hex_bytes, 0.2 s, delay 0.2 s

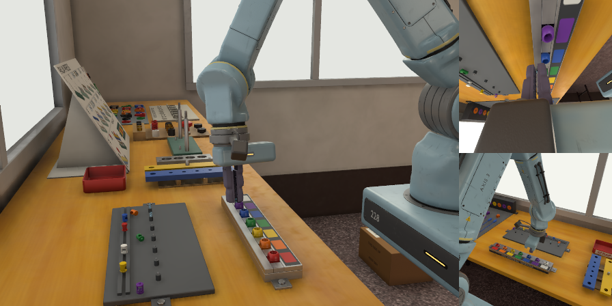R 5 263 751, 6 99 -15, 93 0 37, 4. Base. Camera 321, 0 24 97, 100 1 0

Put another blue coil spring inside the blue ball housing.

80980E8458008007F0BB0800800800
